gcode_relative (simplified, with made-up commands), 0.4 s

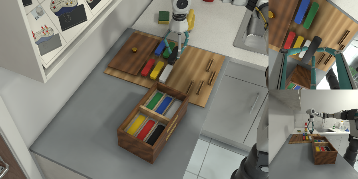R 425 -417 130, -5 1 -100, -98 18 5, 34, tips 0 -30 199, 17 11 199, -18 11 198. Base. Camera 301 682 1087, 20 -64 -74, -96 -29 0

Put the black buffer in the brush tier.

G91 G1 X-2.6 Y106.5 Z25.1 A0.7 B3.1 C-1.3 S19.2
